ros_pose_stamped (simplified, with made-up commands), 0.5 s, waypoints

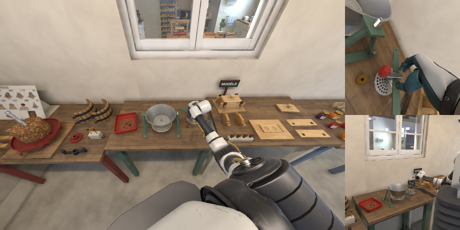R 542 -493 116, 13 -30 -95, 99 0 13, 36, tips 15 21 124, 24 71 125, 7 72 125, -10 40 66, -21 39 59. Base. Head -29 47. Camera 61 -41 760, 60 -33 -73, -48 -87 0
pose: {position: {x: 0.5418, y: -0.4930, z: 0.1162}, orientation: {x: 0.703, y: 0.692, z: -0.060, w: 0.152}}
gripper: {position: 0.0357}
thumb: {thumb_x: 0.0153, thumb_y: 0.0211, thumb_z: 0.1242}
index: {index_x: 0.0236, index_y: 0.0714, index_z: 0.1254}
middle: {middle_x: 0.0067, middle_y: 0.0723, middle_z: 0.1251}
ring: {ring_x: -0.0098, ring_y: 0.0401, ring_z: 0.0656}
little: {little_x: -0.0213, little_y: 0.0388, little_z: 0.0595}
base: {forward: 0.0000, left: 0.0000, turn_left: 0.000}
head: {pan: -0.506, tilt: 0.813}

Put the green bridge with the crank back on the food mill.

pose: {position: {x: 0.5444, y: -0.4980, z: 0.0993}, orientation: {x: 0.704, y: 0.690, z: -0.061, w: 0.156}}
gripper: {position: 0.0205}
thumb: {thumb_x: 0.0154, thumb_y: 0.0279, thumb_z: 0.1243}
index: {index_x: 0.0236, index_y: 0.0617, index_z: 0.1255}
middle: {middle_x: 0.0067, middle_y: 0.0625, middle_z: 0.1251}
ring: {ring_x: -0.0098, ring_y: 0.0400, ring_z: 0.0656}
little: {little_x: -0.0209, little_y: 0.0390, little_z: 0.0589}
